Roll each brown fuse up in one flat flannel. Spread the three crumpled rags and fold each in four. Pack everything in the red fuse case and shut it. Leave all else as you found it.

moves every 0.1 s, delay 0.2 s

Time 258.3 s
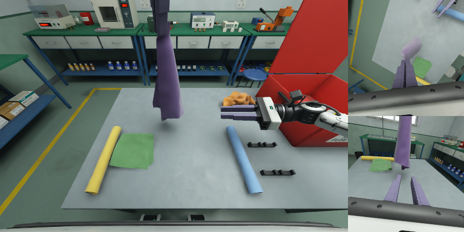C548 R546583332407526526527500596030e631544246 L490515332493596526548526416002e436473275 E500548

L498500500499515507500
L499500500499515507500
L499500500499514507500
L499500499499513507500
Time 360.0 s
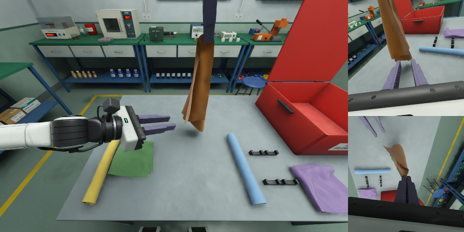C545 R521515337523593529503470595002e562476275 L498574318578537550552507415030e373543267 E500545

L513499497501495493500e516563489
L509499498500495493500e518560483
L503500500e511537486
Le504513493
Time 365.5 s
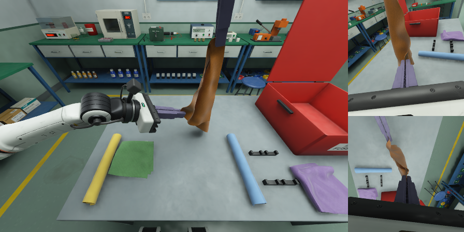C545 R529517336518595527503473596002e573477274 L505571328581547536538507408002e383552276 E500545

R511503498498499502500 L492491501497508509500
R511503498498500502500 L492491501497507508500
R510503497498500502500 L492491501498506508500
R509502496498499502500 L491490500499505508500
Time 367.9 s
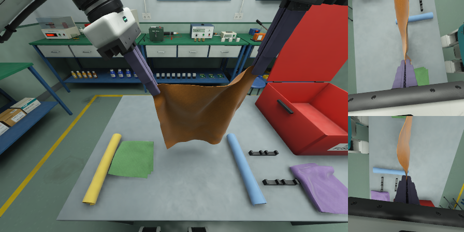C545 R549530318498600507502493600002e604488266 L485542317536593504501504400002e401514289 E500545

R502510487497499502500 L497494489499501505500
R502509488497500502500 L498495489498501505500
R501508490497500502500 L498496491498500505500
R501507492 L499496493499500504500e503489497
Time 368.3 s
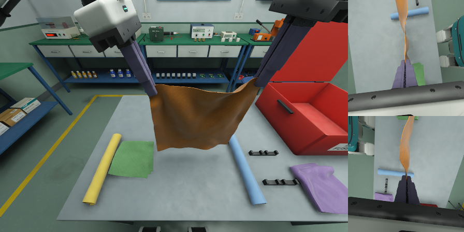C545 R550534312495600503501497600002e608491264 L484539312528596501499502400002e403510290 E500545

R501506493498499501500 L499497494499500503500e501489496
R501503496 L499498496e500493497
hold
hold
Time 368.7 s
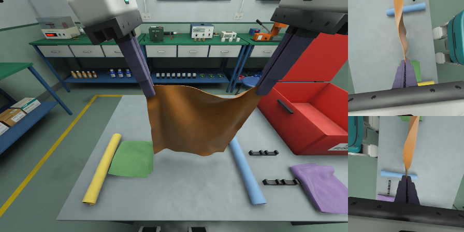C545 R550537308493600500500500600002e610493263 L483537309522597500500500400002e405506289 E500545

hold
hold
hold
hold
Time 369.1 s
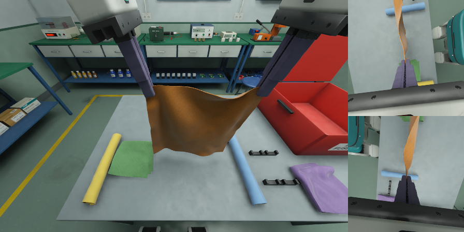C545 R551537308493600500500500600002e610493263 L483537309522597500500500400002e405506289 E500545

hold
hold
hold
hold
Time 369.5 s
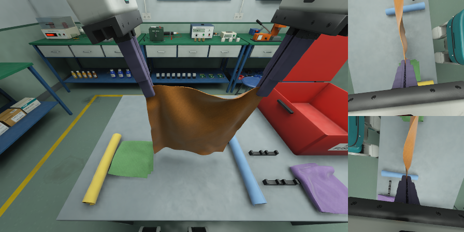C545 R551537308493600500500500600002e610493263 L483537309522597500500500400002e405506289 E500545

hold
hold
hold
R501502490499500500500 L500502491499501500500
R503505481497500501500e509502490 L499504481497501501500
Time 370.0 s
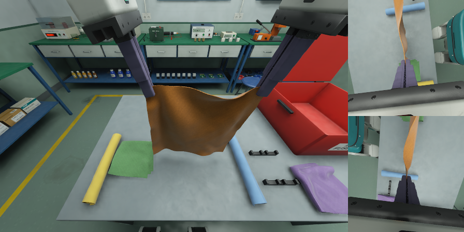C545 R551537308493600500500500600002e610493263 L483537309522597500500500400002e405506289 E500545

R504506474496500501500 L499506474496501502500
R504506472495500501500 L499506471496501503500
R504507472495500501500 L499507472496501502500
R504508473495500501500 L499508473495501502500
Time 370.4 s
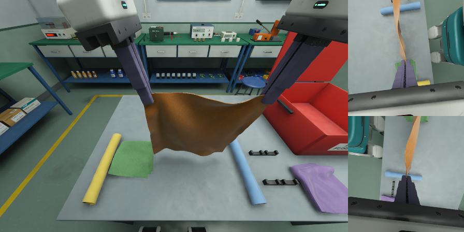C545 R552539300492600496500504600002e615495258 L483539300520598496498496400002e403506288 E500545

R502509477 L499509477
R501510482498499500500 L499510483497501501500
R501511488498499500500 L499512488
R500514492 L500514492
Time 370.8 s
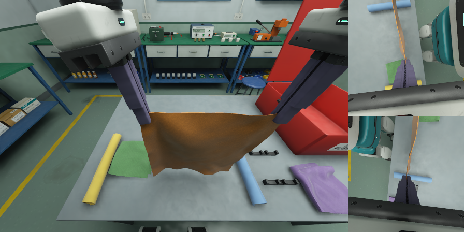C545 R553543289491599491500509600002e619498255 L482543289518598491497491400002e402507288 E500545

R500515495e504504496 L500515495
R500515498 L500515498
R500513504 L500513504
R500512511 L500512511
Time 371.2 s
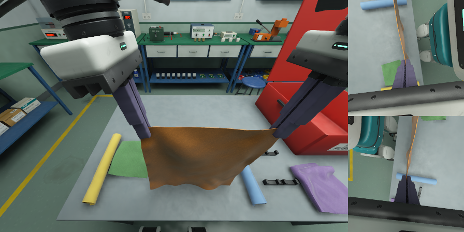C545 R553549285491599490500510599002e621500253 L482549286517598489497489401002e401510288 E500545

R500511518 L500511518
R500512522 L500512522
R500515524 L500515523
R501518525 L501518525
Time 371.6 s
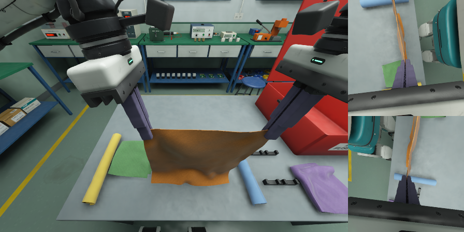C545 R553554291491599489500511599002e620502257 L482555292517598489497489401002e401514290 E500545

R500522526e494503512 L501522527e501509504
R500525528e493503514 L500525528
R500527530e492506516 L499527529
R500528531e491508517 L500528531
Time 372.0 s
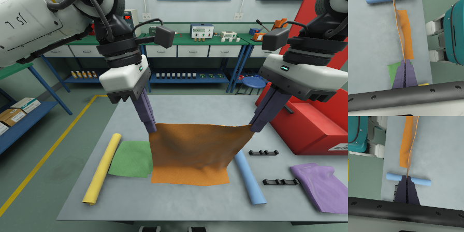C545 R553564302491599489500511599002e617504264 L483564303517598488497489401002e402519291 E500545

R500528532 L501528532
R500528532 L500529532
R500530533 L500530533
R500531535 L500530534
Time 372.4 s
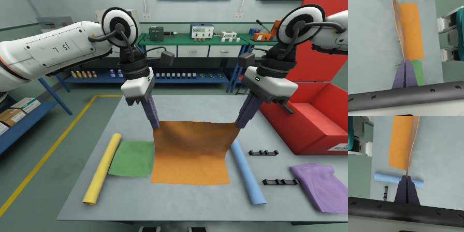C545 R553576316491599489500511599002e612508272 L483576317517598488497489401002e405526294 E500545

R501532536 L500531536
R500532537 L501533537
R500532537e478515522 L501533537
R500531537e476515521 L500531536
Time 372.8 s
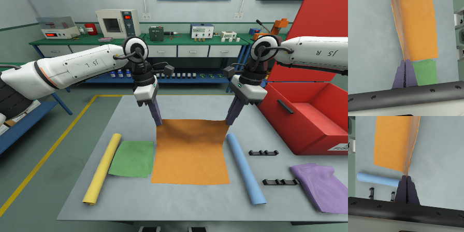C545 R554590332491599488500512599002e604515282 L483590332517598488497489401002e412532297 E500545

R500528534 L500528533
R500525530 L501526530
R500522527503501500500 L501523527503499500500
R499520525505501500500 L501520525505499500500
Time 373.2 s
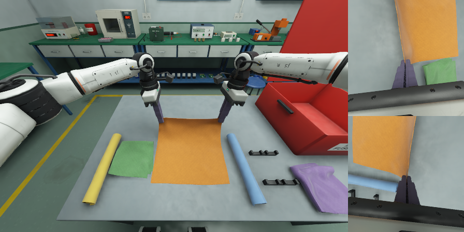C545 R554603347491599488500512599002e594522291 L483603347517598488497489401002e422538300 E500545

R499518523507500500500 L500518523507499500500
R500518522508500500500 L500518521508498500500
R500517520509501500500 L501516520509498500500
R499514517509501500500 L501514518509499500500
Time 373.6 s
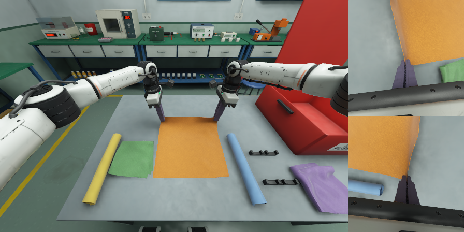C545 R554612357491600496500504600002e589528294 L483613358517598496498496400002e427542300 E500545

R500512514508501500500 L500512514508499500500
R500509511507501500500 L500509511507499499500
R500505507 L500505506
L499504502501499500500
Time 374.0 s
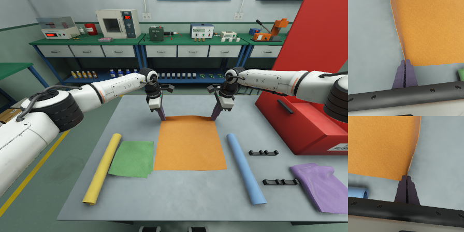C545 R554618365491599508501492600002e590530294 L483618365517598508500508400002e426544300 E500545

hold
hold
R501493493 L499495494
R501484486 L499486487
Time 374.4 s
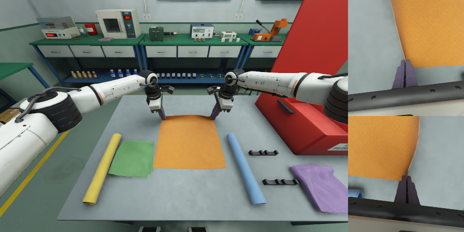C545 R554619366491599510502490599002e590531294 L483619366518598511501511401002e426544300 E500545

R500477482 L500477482
R500475479500500500500 L500473480
R500476479e516479487 L499476479
R500478479 L499478479
